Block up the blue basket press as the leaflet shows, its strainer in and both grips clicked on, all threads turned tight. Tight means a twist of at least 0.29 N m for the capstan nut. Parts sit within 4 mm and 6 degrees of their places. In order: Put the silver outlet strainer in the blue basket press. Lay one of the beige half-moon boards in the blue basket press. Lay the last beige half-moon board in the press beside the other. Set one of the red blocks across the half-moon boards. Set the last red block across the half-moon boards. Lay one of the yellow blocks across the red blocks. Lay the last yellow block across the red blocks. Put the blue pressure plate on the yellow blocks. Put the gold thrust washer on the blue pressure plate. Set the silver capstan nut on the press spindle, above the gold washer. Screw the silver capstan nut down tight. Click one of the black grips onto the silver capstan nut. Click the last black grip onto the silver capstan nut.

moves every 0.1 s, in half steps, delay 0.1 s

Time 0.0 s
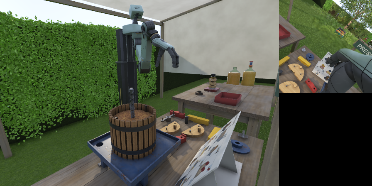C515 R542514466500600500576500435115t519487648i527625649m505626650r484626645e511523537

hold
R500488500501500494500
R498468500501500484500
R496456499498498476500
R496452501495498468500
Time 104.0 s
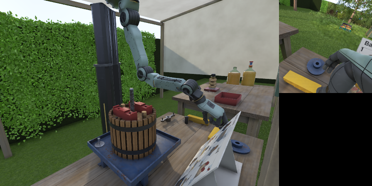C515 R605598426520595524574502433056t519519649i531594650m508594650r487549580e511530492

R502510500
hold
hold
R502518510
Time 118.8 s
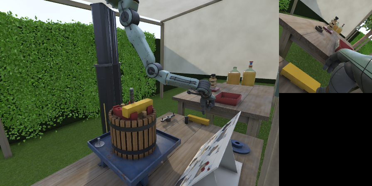C515 R620600483511599511568484572056t520518648i531594650m508594650r487548579e526525494

R498554514
R496556515
R494556515
R496552515t500501500m500499500
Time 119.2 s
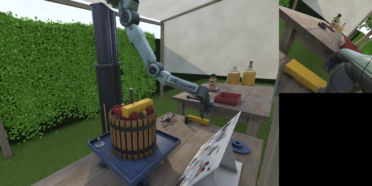C515 R619611486510599512568484572056t520519648i531594650m508594650r487548579e529524494

R498540511
R499528506
R501514504
R498504502
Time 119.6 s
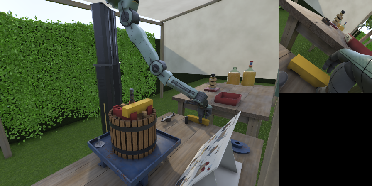C515 R619620489511599512568484572055t520519648i531594650m508593650r487548579e534521492

hold
Rt500501500i500498500m500498500
Rt500505500i500495500m500495500
hold
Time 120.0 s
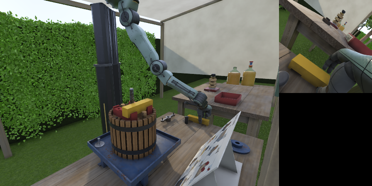C515 R619621489511599512568484572054t520519648i531593650m508593650r487548579e534520492

Ri500495500m500495500
Rt500503500i500495500m500495500
Rt500503500i500495500m500495500
Rt500503500i500495500m500495500
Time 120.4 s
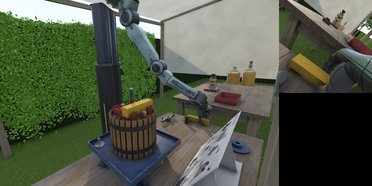C515 R619621489511599512568484572043t520524648i531587650m508586650r487548579e534521492

Rt500503500i500495500m500495500
Rt500503500i500495500m500495500
Rt499504500i500495500m500495500
Ri500499499m500498499
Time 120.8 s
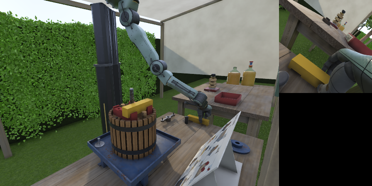C515 R619621489511599512568484572035t520527648i531582650m508581650r487548579e534521492

Rt501512498i499495499m500495498r500501498
Rt502521495i499492497m499492496r500500496
Rt502522494i499490497m499490496
Rt502523494i499488497m499488496r500500496
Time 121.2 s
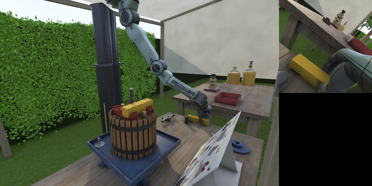C515 R619621489511599511568484572032t520529649i531580650m508580650r487549577e534521492

Rr500500497
Rr500500497
Rr500501497
hold
